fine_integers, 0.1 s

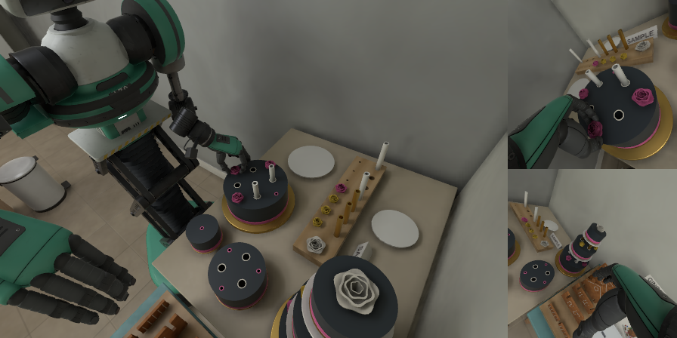R 519 -294 375, 1 0 -100, 91 42 1, 96, tips 15 -12 123, 21 106 124, 4 106 125, -13 107 122, -28 104 102. L 354 123 112, 0 2 -100, -71 -70 -1, 26, tips 15 -25 124, 24 -66 126, 6 -67 125, -10 -43 56, -22 -42 51. Base. Camera 796 -237 678, -49 50 -71, 78 62 -11
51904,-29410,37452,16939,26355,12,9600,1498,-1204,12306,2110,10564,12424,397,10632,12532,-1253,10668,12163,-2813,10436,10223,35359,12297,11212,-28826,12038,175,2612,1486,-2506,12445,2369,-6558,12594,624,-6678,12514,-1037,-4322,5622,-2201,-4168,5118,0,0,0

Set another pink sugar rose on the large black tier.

51910,-29408,37471,16938,26354,10,9600,1492,-1200,12307,2113,10562,12425,393,10631,12533,-1256,10666,12164,-2815,10434,10224,35228,12322,11382,-28813,12041,234,2872,1486,-2306,12445,2369,-6758,12594,624,-6878,12514,-1069,-4269,5561,-2161,-4169,5126,2,-11,-1
